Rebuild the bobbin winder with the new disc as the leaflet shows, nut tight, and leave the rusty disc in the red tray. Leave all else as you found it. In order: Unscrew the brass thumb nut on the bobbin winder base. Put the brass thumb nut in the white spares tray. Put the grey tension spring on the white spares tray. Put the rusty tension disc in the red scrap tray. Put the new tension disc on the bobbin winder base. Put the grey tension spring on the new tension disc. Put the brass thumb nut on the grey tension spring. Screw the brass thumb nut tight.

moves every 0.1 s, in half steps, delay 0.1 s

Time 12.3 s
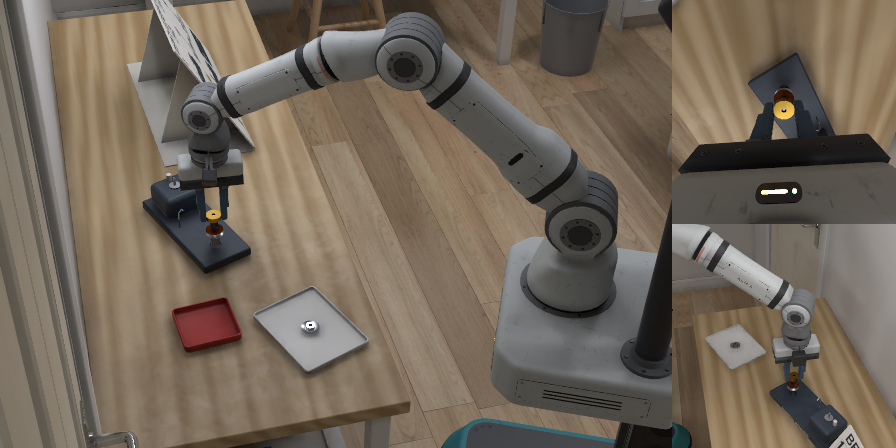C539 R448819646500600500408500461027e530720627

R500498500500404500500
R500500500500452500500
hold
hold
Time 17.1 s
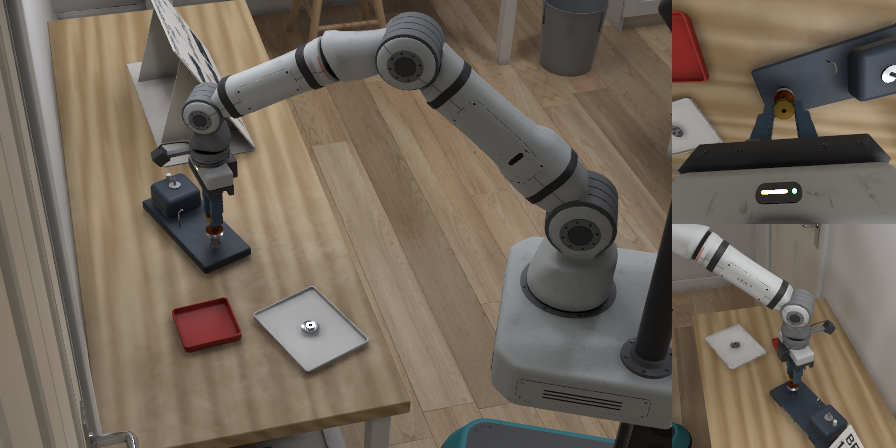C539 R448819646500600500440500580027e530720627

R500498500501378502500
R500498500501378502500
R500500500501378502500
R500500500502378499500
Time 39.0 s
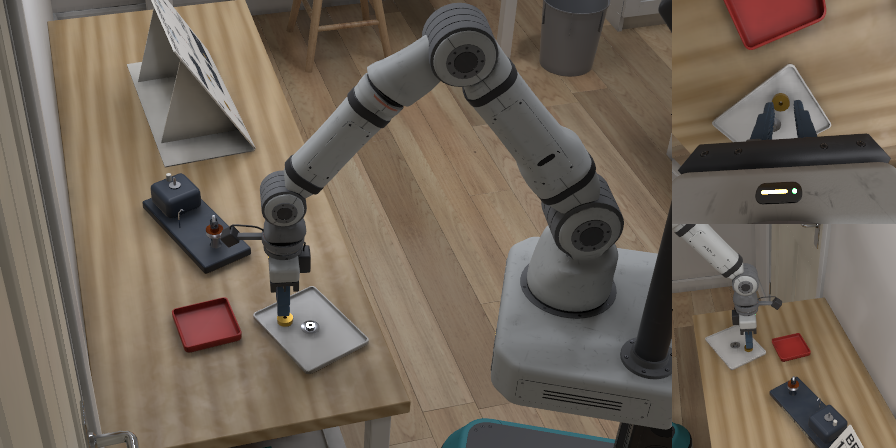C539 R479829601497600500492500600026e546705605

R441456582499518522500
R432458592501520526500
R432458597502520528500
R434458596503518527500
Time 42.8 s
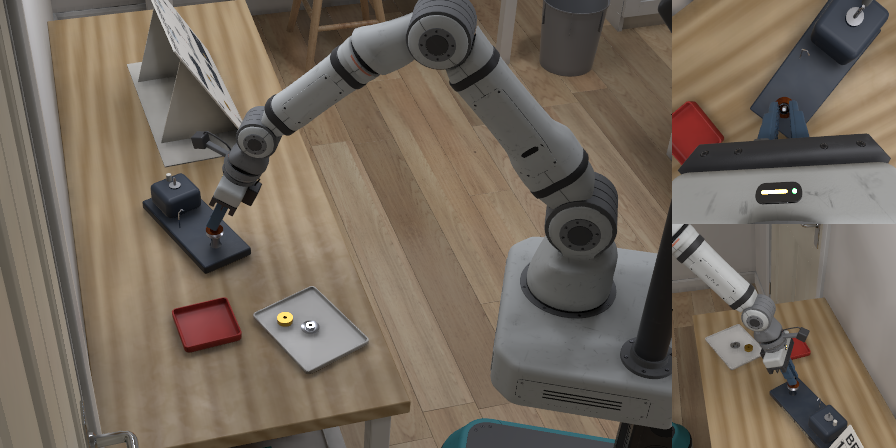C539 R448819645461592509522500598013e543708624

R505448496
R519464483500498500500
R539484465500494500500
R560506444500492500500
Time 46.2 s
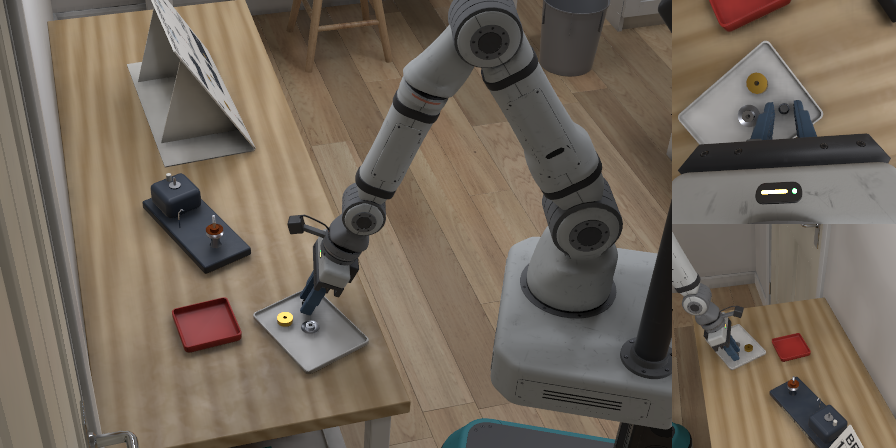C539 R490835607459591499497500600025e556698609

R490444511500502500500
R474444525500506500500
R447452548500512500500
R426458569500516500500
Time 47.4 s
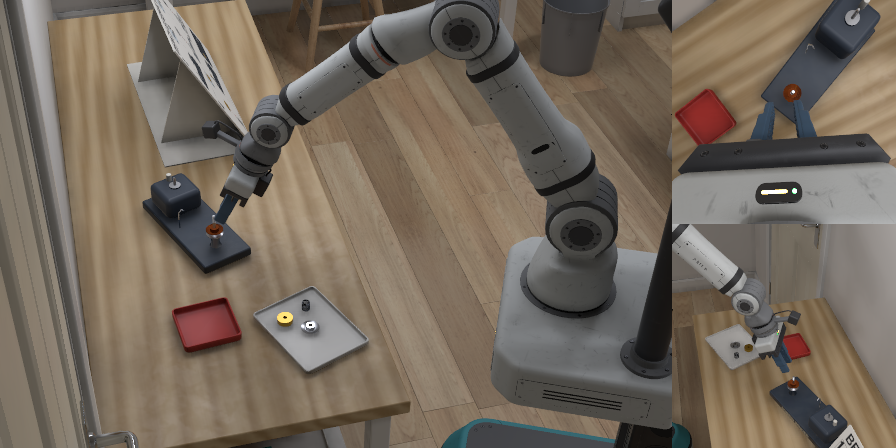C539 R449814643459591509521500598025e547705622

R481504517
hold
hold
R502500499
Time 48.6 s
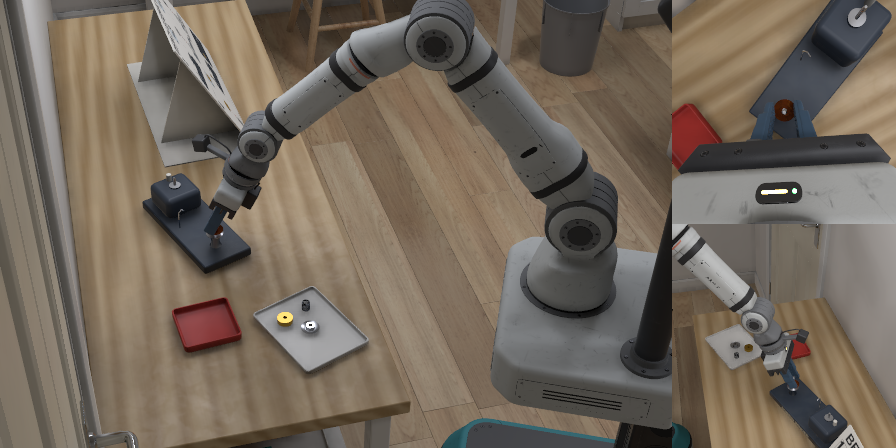C539 R447824645459591510522500598025e540710625

hold
R500504500
R500504500500500500484
hold
hold
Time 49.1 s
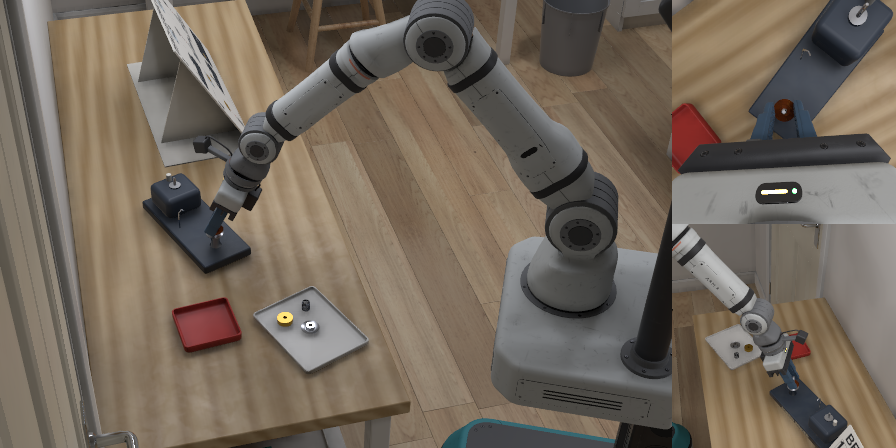C539 R447824645458590510522500598024e540710625

R500504500
hold
hold
hold
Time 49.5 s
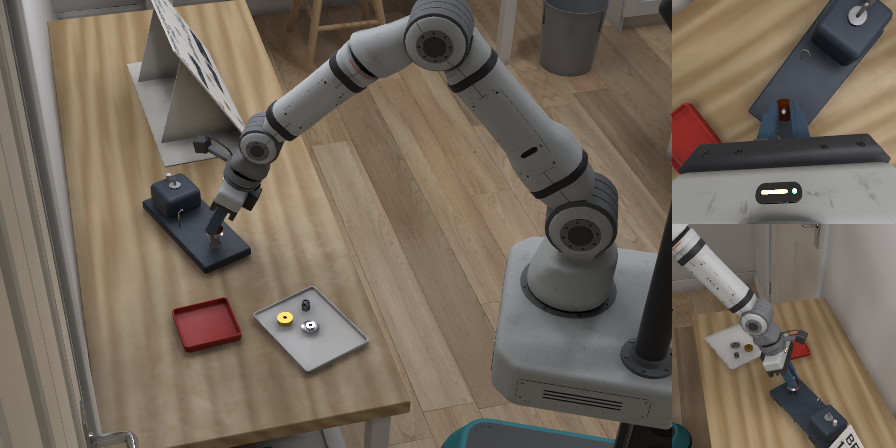C539 R447824645458590510522500598015e540710625

hold
R500484500
R500466500
R500448500
R501444497
R500450491
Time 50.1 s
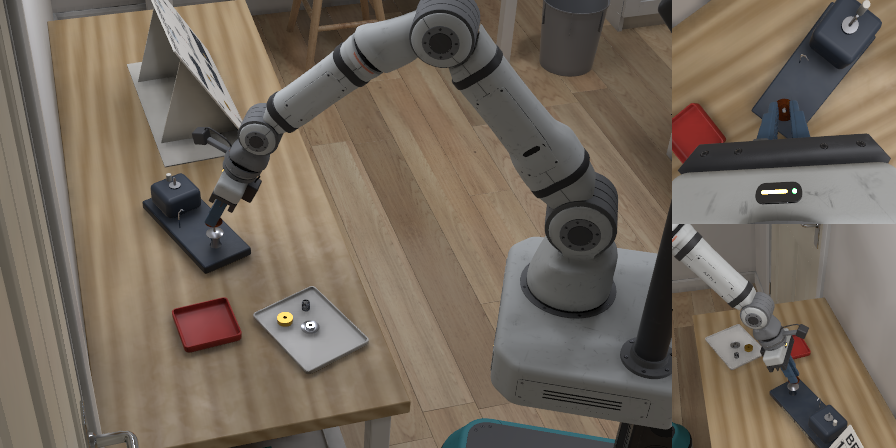C539 R447818645458590510522500598015e543708624

R498460477500496500500
R498480446500490500500
R499500417500484500500
R499514393500482500500
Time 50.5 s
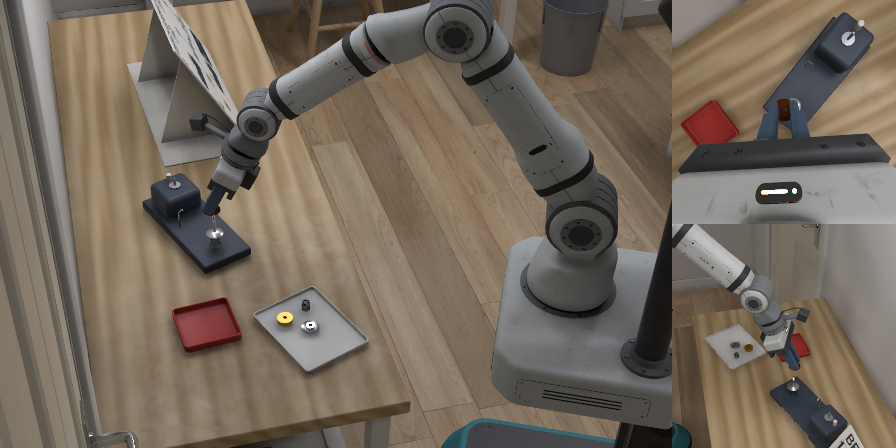C539 R447810640458590508519500598015e547704621

R498518384498480501500
R499524386498478501500
R500532390500480500500
R500542399499482498500
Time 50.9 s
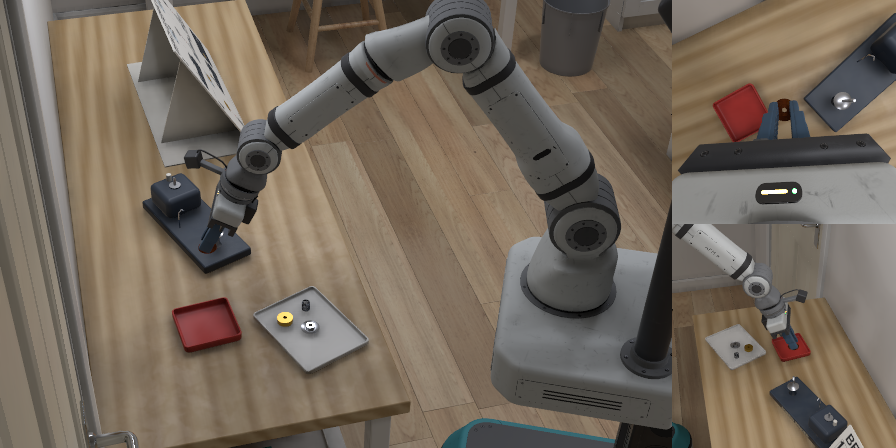C539 R446815614457590501502500600015e545705610

R500548412499484498500
R498542437498488501500
R500530461498492501500
R501514482
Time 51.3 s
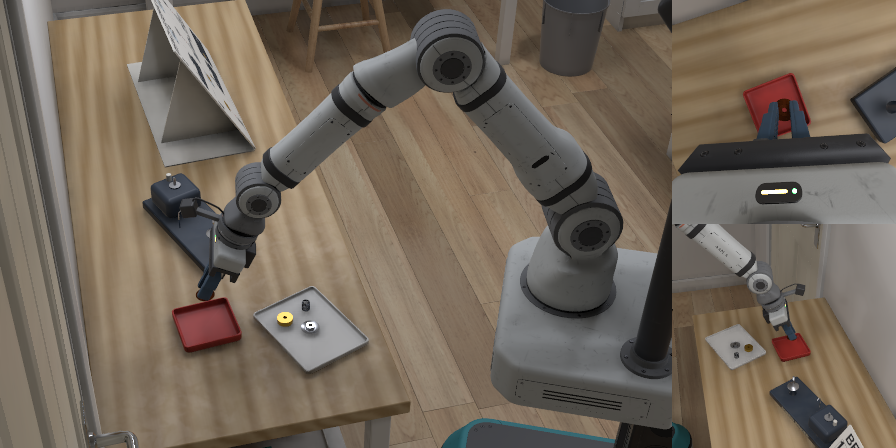C539 R446824597458590497492500600015e540709605

R501506493500498500500
hold
hold
R499510503
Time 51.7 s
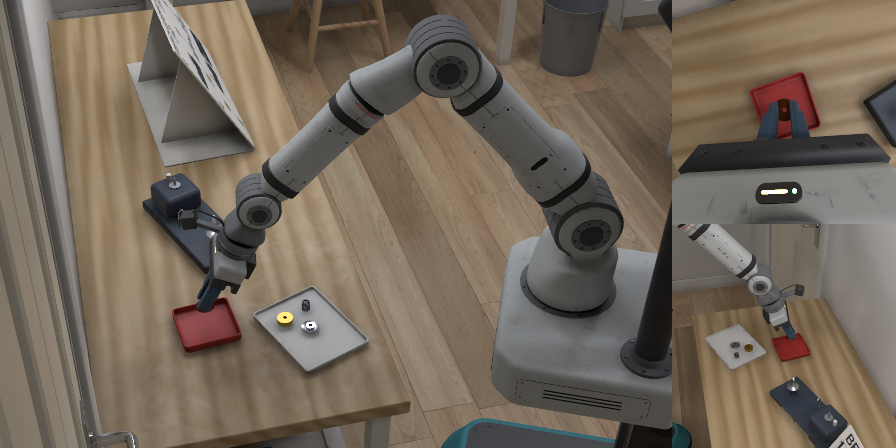C539 R447825596458591496491500600015e540709605

R499524503
R500532500
R500534500
R500532500
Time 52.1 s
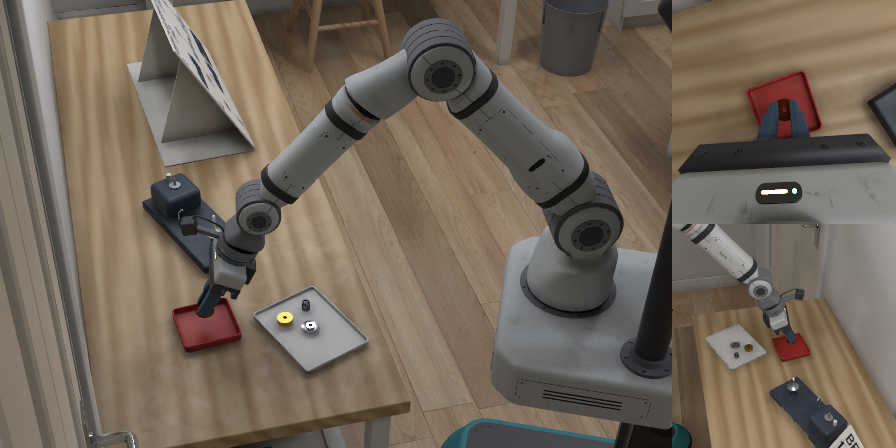C539 R446830596458591496491500600015e538711604

R500530500
R500524500
R500514500
R500506500
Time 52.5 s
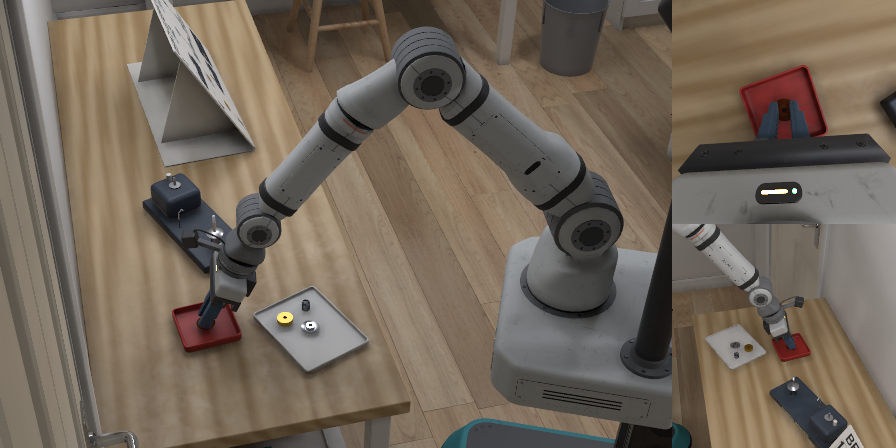C539 R446836596458591496491500600015e534714604

hold
hold
R502502499
R502500499500500500510
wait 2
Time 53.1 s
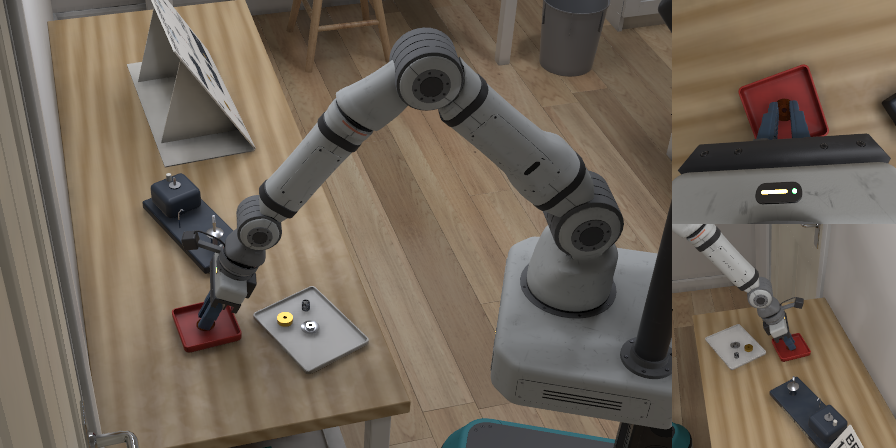C539 R446836596457590496491500600015e534714604

hold
R501496502
R501478502
R503458501
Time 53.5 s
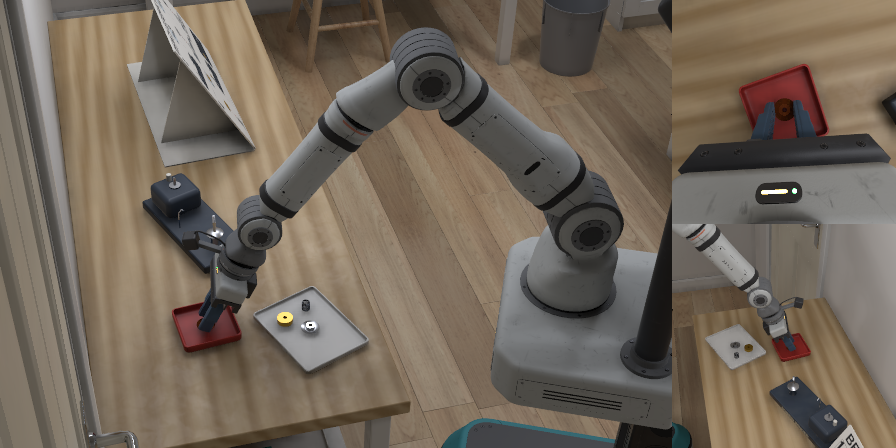C539 R446836596457590496491500600025e534714604

R513446499
R530450498
R565468497501498497500
R599486495
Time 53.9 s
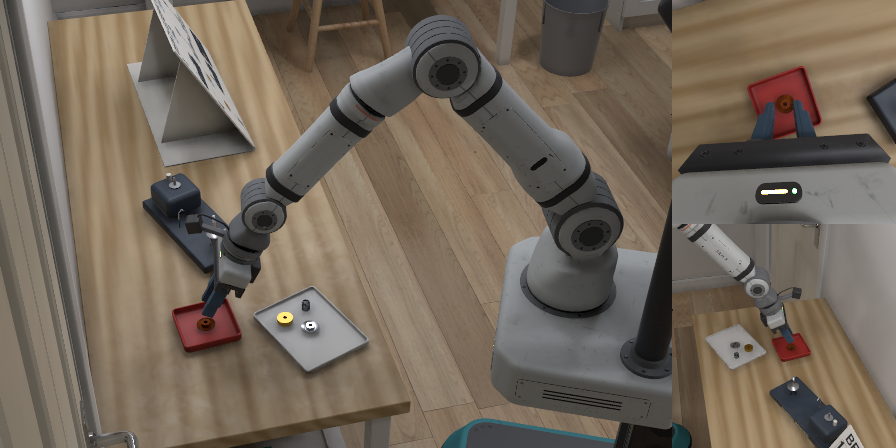C539 R449826596457590496491500600025e541708605

R618498493499496498500
R620504494499496498500
R615512496501496497500
R606518496501496497500
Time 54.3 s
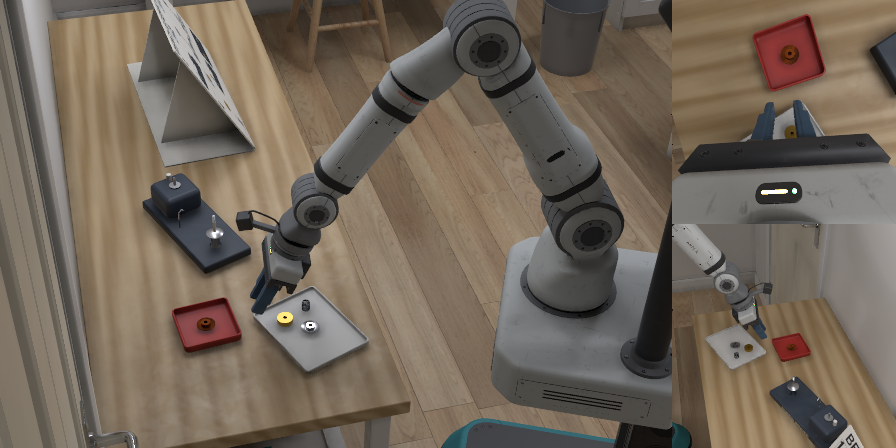C539 R475825595459591495488500599025e558698605

R582518496
R554514498499498498500
R525508497
R508504499
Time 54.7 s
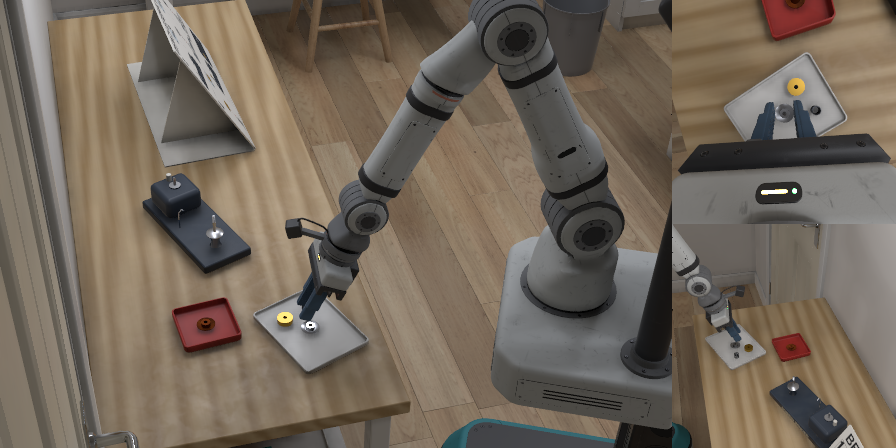C539 R490828594459591494486500599025e562695604

hold
hold
R500512500
R498526501
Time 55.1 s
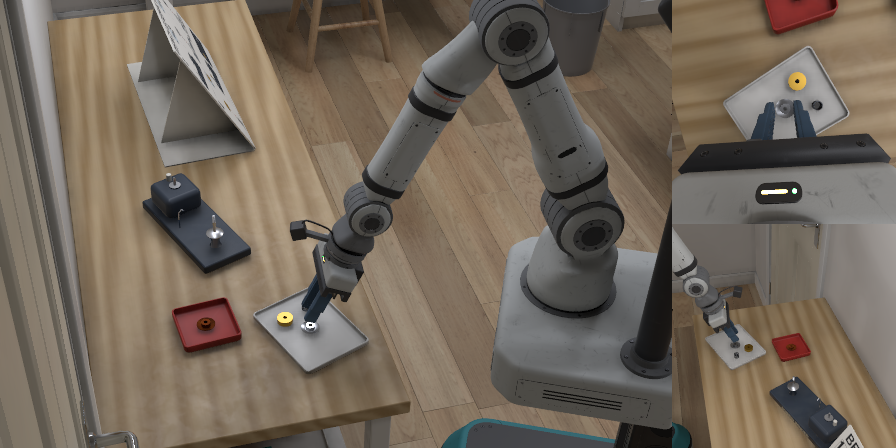C539 R491829594460591494486500599025e563695604

R498534501
R498530501
R500522500
R500516500
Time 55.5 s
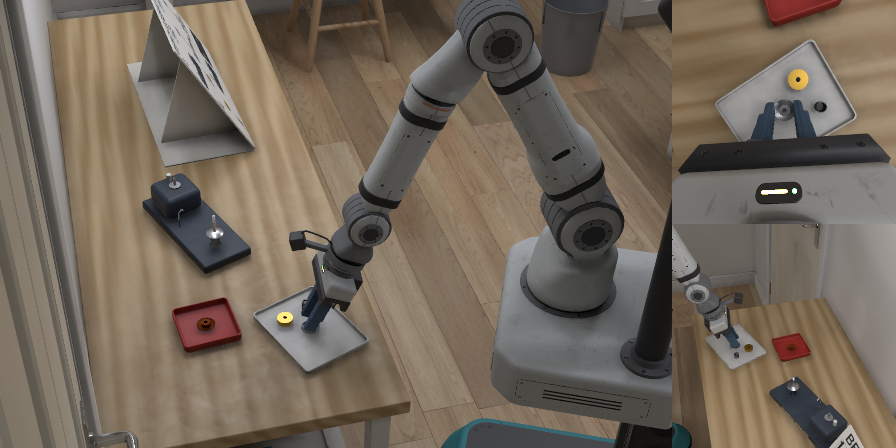C539 R491835594460591494486500599025e556699603

hold
hold
R500506500500500500484
hold
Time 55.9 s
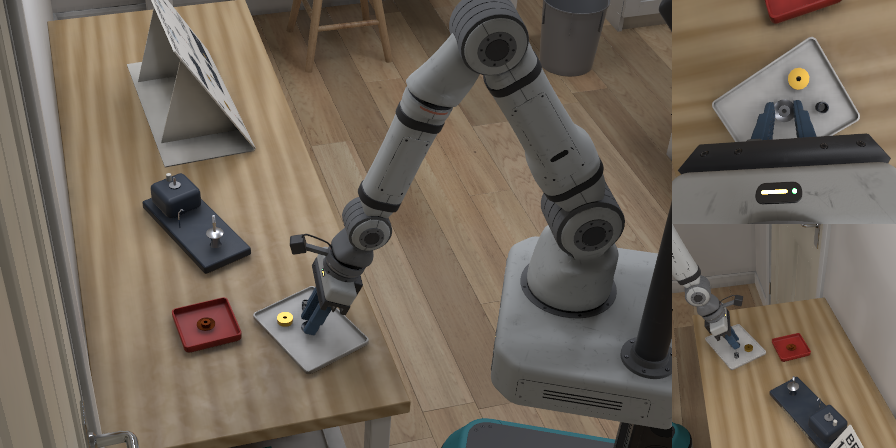C539 R491836594460591494486500599025e555699603

hold
hold
hold
hold
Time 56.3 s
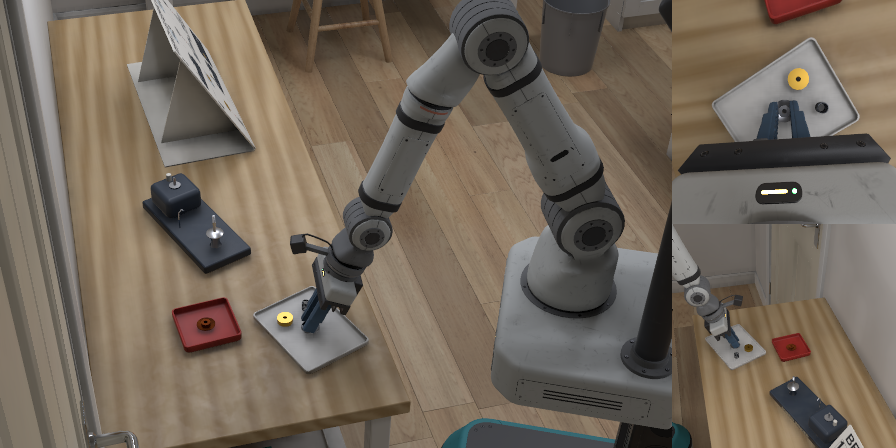C539 R491836594459591494486500599015e555699604

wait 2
R500486500
R498464501
R490446511500504500500
R477446528500508500500
R454452554500514500500
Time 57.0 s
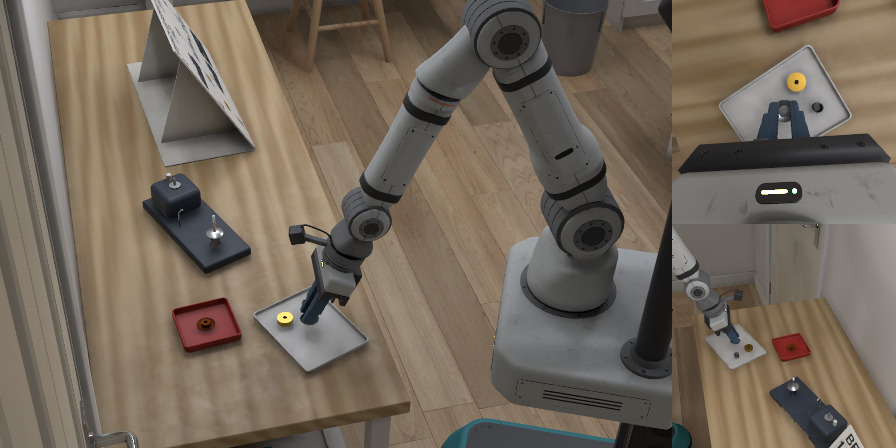C539 R490830595459591495487500599015e561696605

R437458575500518500500
R428462588500520500500
R426464589500520500500
R426464589500518500500
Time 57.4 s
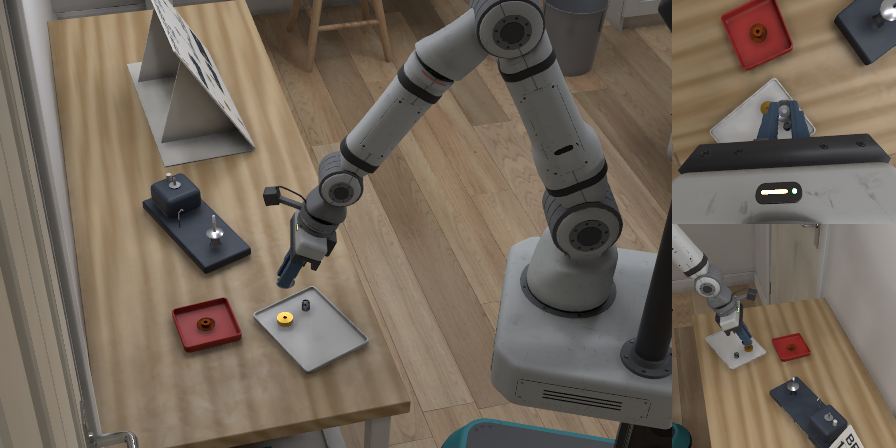C539 R476820611459591500501501600015e561696612

R426464589502518499500
R428466588503518501500
R428472588501516502500
R431484584501514502500
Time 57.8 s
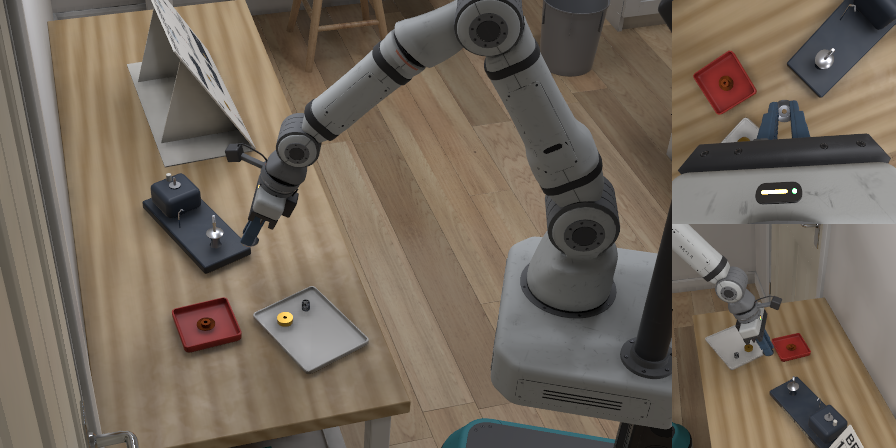C539 R460812630460592506514500599015e554700618

R434494578500512500500
R450502558500508500500
R466506537501506502500
R486504517
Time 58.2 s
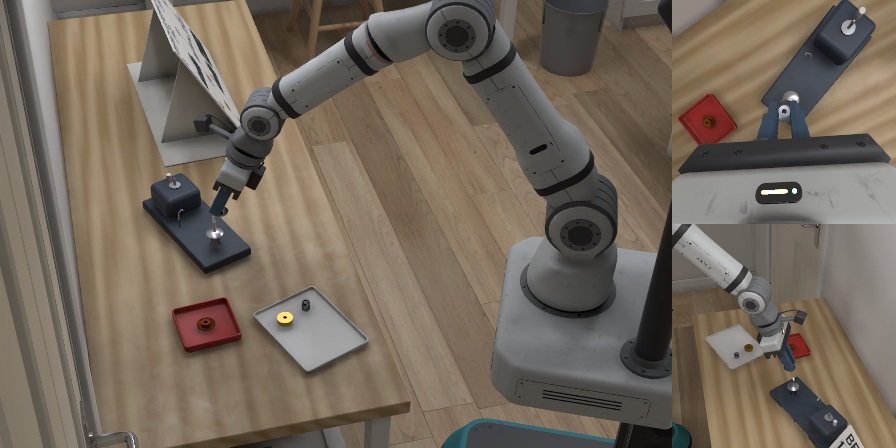C539 R448812644461592508521500598015e546706623

hold
R500500500
hold
hold
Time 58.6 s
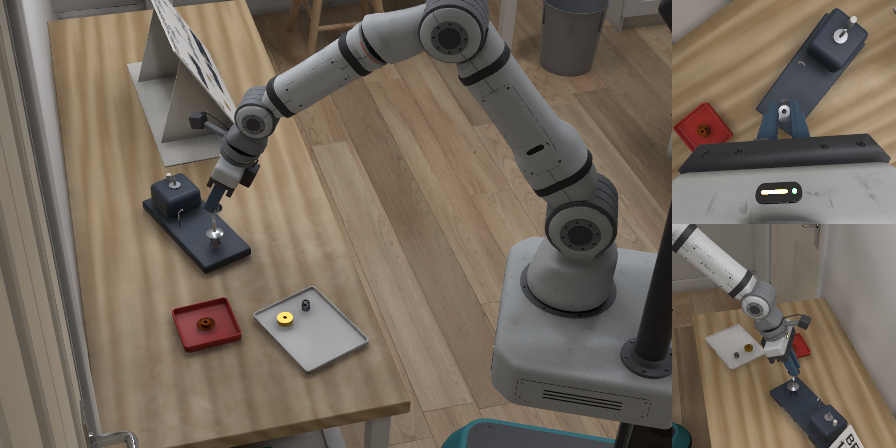C539 R447812646460591509522500598015e545706624

R500508500
R500518500
R500522500
R500516500
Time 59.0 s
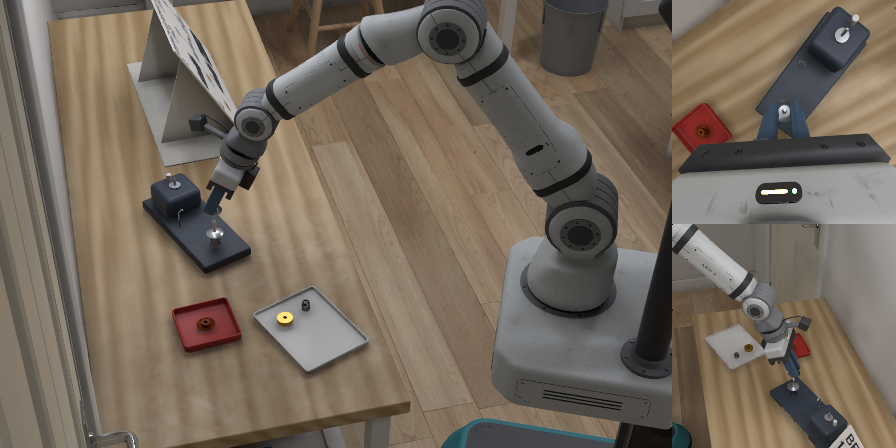C539 R446815646460591509522500598015e544707624

R502508499
hold
hold
R500498500
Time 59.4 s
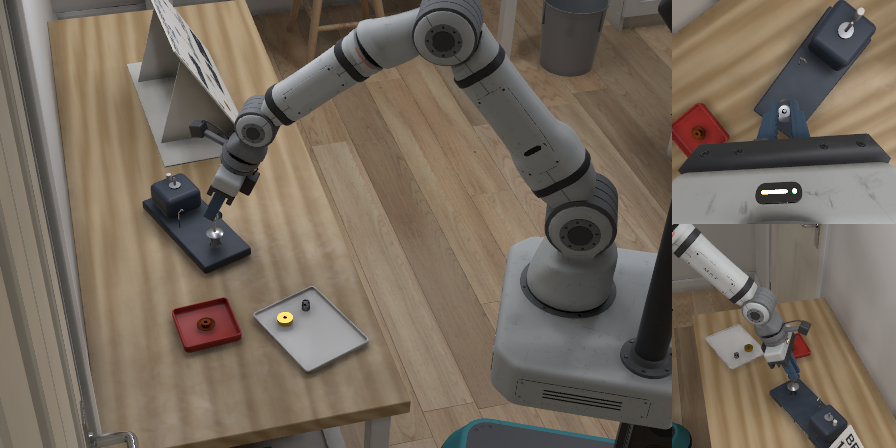C539 R447816646460591509522500598015e543708624

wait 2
R500506500
R500512500
R500518500
R500518500
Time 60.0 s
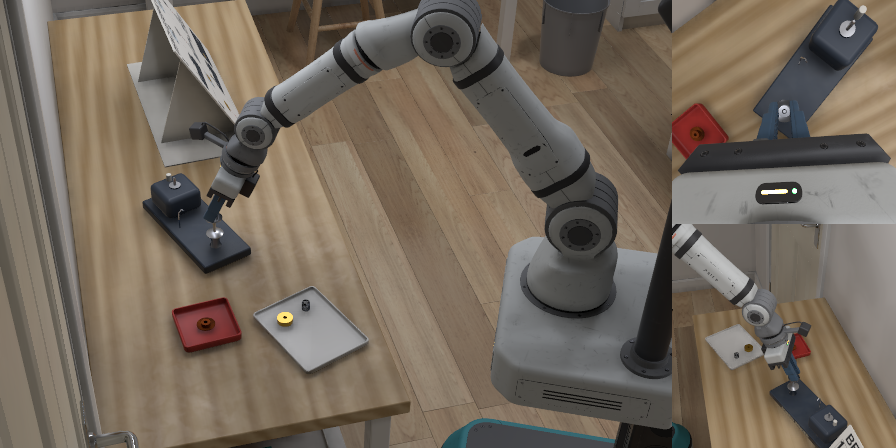C539 R446818646460591509522500598015e542708624

hold
R500504500
hold
hold
R500506500
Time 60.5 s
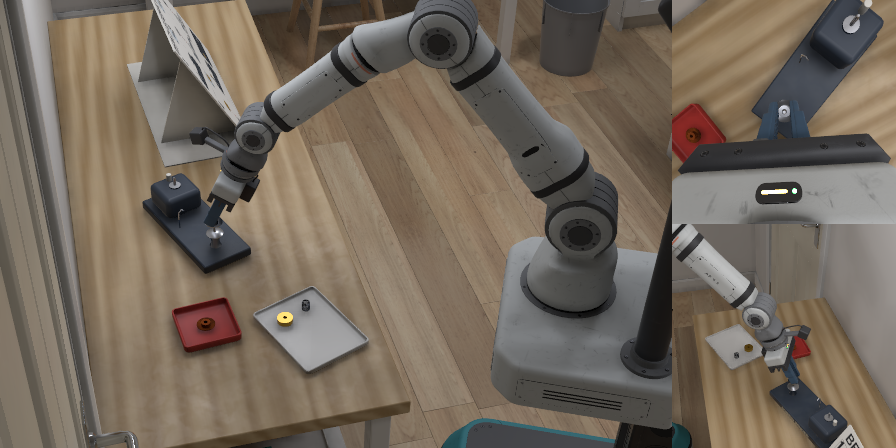C539 R446820646460591509522500598015e542709624

R500512500
R500516500
R500516500
R500514500
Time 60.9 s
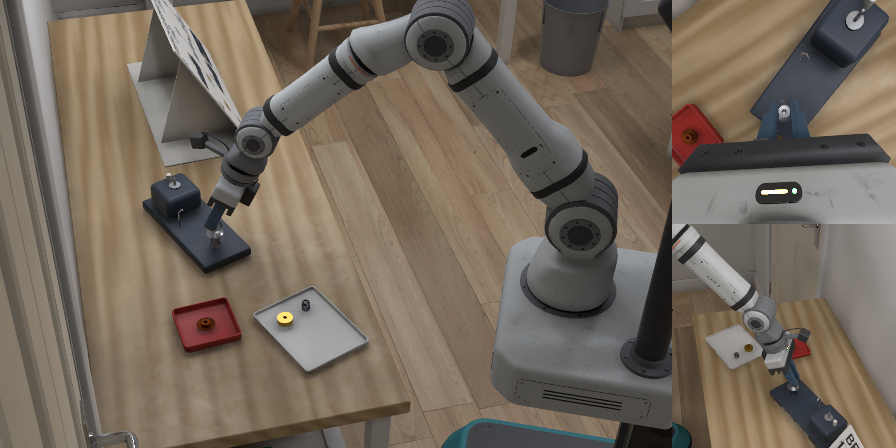C539 R446823646460591509522500598015e541710625

R500510500
hold
hold
R500502500500500500510
hold
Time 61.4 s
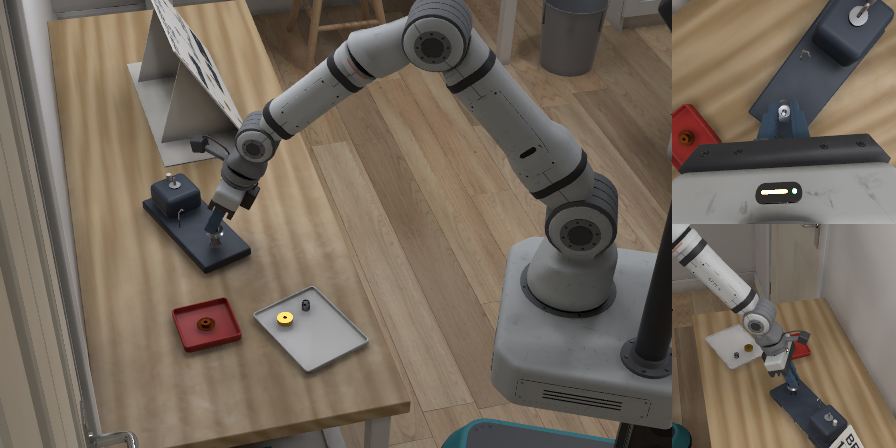C539 R446824646460591509522500598015e540711625

hold
hold
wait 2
R501498502
R501480502
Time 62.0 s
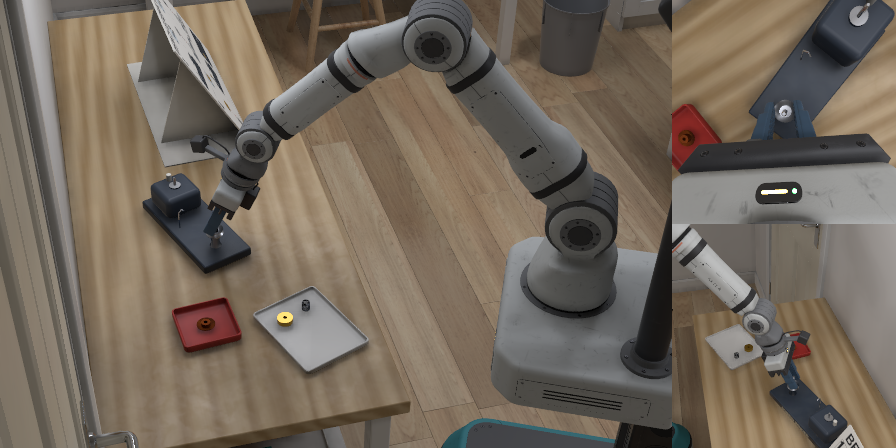C539 R446824646460591509522500598024e540711625

R500460500
R502446499
R505444496
R517460484499498498500
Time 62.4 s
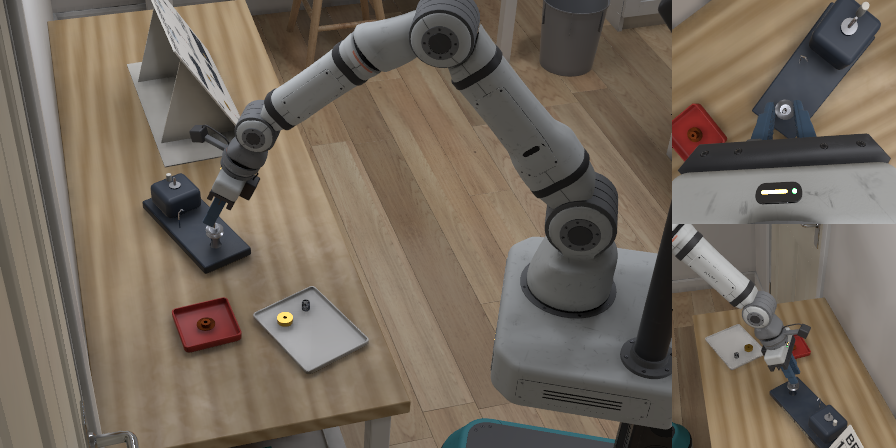C539 R447817646460591509522500598025e543708624

R535478466499496498500
R561500446500492500500
R580514429500488500500
R591520419500486500500
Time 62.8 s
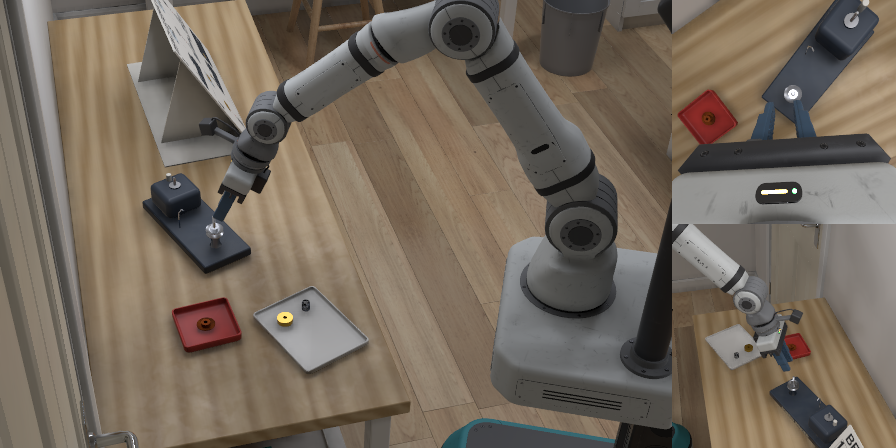C539 R456813637460591507518500598025e553700619

R591522419500486500500
R589528420500486500500
R585534422499486498500
R579544427499484498500
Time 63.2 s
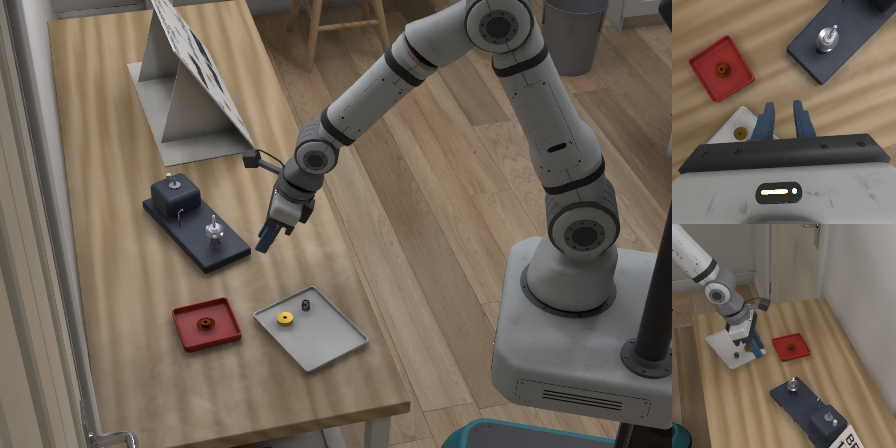C539 R473817622459591504509500600025e561696614

R568552436500486500500
R551546453500490500500
R532534470499492498500
R517518484
